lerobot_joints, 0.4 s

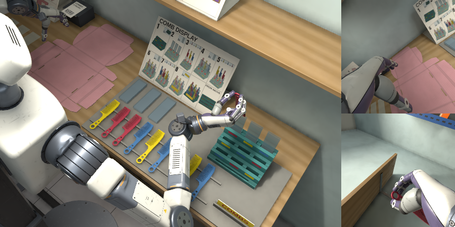R joints 14 44 -32 107 111 75 11, 586 -381 369, 91 0 41, -6 -99 14, 18, tips 15 29 124, 23 62 126, 6 62 125, -10 43 56, -22 42 51. L joints 84 91 -85 124 67 -59 40, 468 391 294, 0 0 -100, -100 0 0, 96, tips 15 12 123, 21 -106 124, 4 -106 125, -13 -107 122, -28 -104 102. Torso joints 794. Camera -146 -618 1272, 48 33 -81, 61 -79 4
{"right_j1.pos": 14.4, "right_j2.pos": 43.8, "right_j3.pos": -32.0, "right_j4.pos": 107.1, "right_j5.pos": 110.5, "right_j6.pos": 74.9, "right_j7.pos": 10.9, "right_grip.pos": 19, "right_thumb_x.pos": 15.0, "right_thumb_y.pos": 28.9, "right_thumb_z.pos": 124.5, "right_index_x.pos": 23.3, "right_index_y.pos": 61.8, "right_index_z.pos": 125.7, "right_middle_x.pos": 5.7, "right_middle_y.pos": 61.7, "right_middle_z.pos": 125.2, "right_ring_x.pos": -10.5, "right_ring_y.pos": 42.9, "right_ring_z.pos": 56.2, "right_little_x.pos": -21.9, "right_little_y.pos": 41.5, "right_little_z.pos": 50.6, "left_j1.pos": 83.8, "left_j2.pos": 90.8, "left_j3.pos": -84.9, "left_j4.pos": 124.1, "left_j5.pos": 66.7, "left_j6.pos": -58.9, "left_j7.pos": 39.9, "left_grip.pos": 100, "left_thumb_x.pos": 15.1, "left_thumb_y.pos": 12.0, "left_thumb_z.pos": 123.1, "left_index_x.pos": 21.1, "left_index_y.pos": -105.6, "left_index_z.pos": 124.2, "left_middle_x.pos": 4.0, "left_middle_y.pos": -106.2, "left_middle_z.pos": 125.3, "left_ring_x.pos": -12.6, "left_ring_y.pos": -106.9, "left_ring_z.pos": 121.5, "left_little_x.pos": -28.1, "left_little_y.pos": -104.4, "left_little_z.pos": 102.2, "t1.pos": 794.3}

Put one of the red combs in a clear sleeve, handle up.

{"right_j1.pos": 14.2, "right_j2.pos": 43.6, "right_j3.pos": -32.1, "right_j4.pos": 106.6, "right_j5.pos": 110.9, "right_j6.pos": 74.5, "right_j7.pos": 10.6, "right_grip.pos": 3, "right_thumb_x.pos": 16.2, "right_thumb_y.pos": 45.3, "right_thumb_z.pos": 119.7, "right_index_x.pos": 22.2, "right_index_y.pos": 53.0, "right_index_z.pos": 123.1, "right_middle_x.pos": 5.5, "right_middle_y.pos": 54.8, "right_middle_z.pos": 122.3, "right_ring_x.pos": -10.7, "right_ring_y.pos": 43.1, "right_ring_z.pos": 56.1, "right_little_x.pos": -21.4, "right_little_y.pos": 41.1, "right_little_z.pos": 51.5, "left_j1.pos": 83.8, "left_j2.pos": 90.8, "left_j3.pos": -84.9, "left_j4.pos": 124.2, "left_j5.pos": 66.7, "left_j6.pos": -58.9, "left_j7.pos": 39.9, "left_grip.pos": 100, "left_thumb_x.pos": 15.0, "left_thumb_y.pos": 12.0, "left_thumb_z.pos": 123.1, "left_index_x.pos": 21.1, "left_index_y.pos": -105.6, "left_index_z.pos": 124.2, "left_middle_x.pos": 4.0, "left_middle_y.pos": -106.2, "left_middle_z.pos": 125.3, "left_ring_x.pos": -12.6, "left_ring_y.pos": -106.9, "left_ring_z.pos": 121.5, "left_little_x.pos": -28.1, "left_little_y.pos": -104.4, "left_little_z.pos": 102.2, "t1.pos": 794.3}
